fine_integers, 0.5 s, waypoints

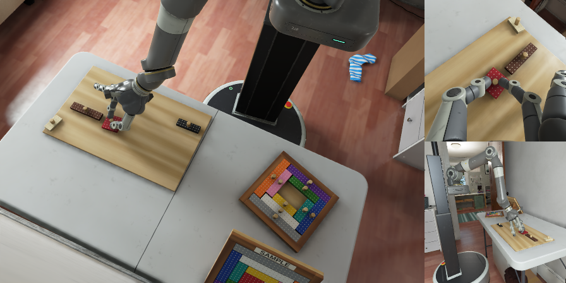R 433 -507 42, 32 -50 -81, -81 -59 5, 15, tips 0 -21 176, 30 122 160, 0 17 178, -30 125 157. Camera 880 -147 1015, -43 -2 -90, -26 96 10
43303,-50744,4227,24308,-12073,7616,1479,0,-2083,17577,3034,12156,15983,0,1726,17845,-3034,12467,15655

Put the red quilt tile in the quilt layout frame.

43287,-50741,4132,24371,-11975,7613,0,0,-1547,17509,3034,11933,16196,0,911,17603,-3034,11849,16225
